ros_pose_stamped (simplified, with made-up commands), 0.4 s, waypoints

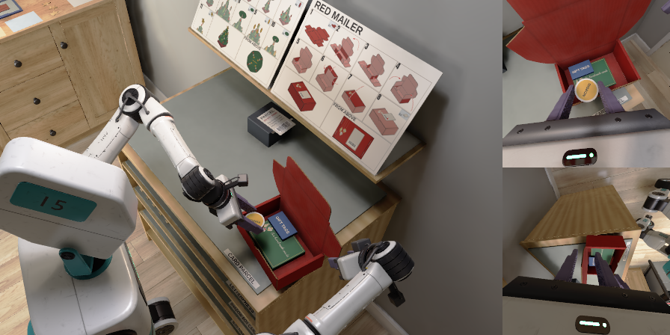R 615 -193 182, 4 50 -87, -100 10 1, 42. L 482 32 138, 52 -9 -85, -17 -98 -1, 57. Base. Camera 188 -565 1190, 27 57 -78, 90 -44 -1
right_pose: {position: {x: 0.6145, y: -0.1928, z: 0.1820}, orientation: {x: -0.648, y: 0.716, z: 0.177, w: 0.189}}
right_gripper: {position: 0.0419}
left_pose: {position: {x: 0.4824, y: 0.0317, z: 0.1377}, orientation: {x: 0.958, y: -0.085, z: 0.272, w: 0.020}}
left_gripper: {position: 0.0568}
base: {forward: 0.0000, left: 0.0000, turn_left: 0.000}

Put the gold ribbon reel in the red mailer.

right_pose: {position: {x: 0.6147, y: -0.1928, z: 0.1818}, orientation: {x: -0.648, y: 0.716, z: 0.178, w: 0.189}}
left_pose: {position: {x: 0.5217, y: -0.0621, z: 0.1151}, orientation: {x: 0.961, y: 0.027, z: 0.275, w: -0.010}}
left_gripper: {position: 0.0542}
base: {forward: -0.0001, left: 0.0001, turn_left: 0.000}
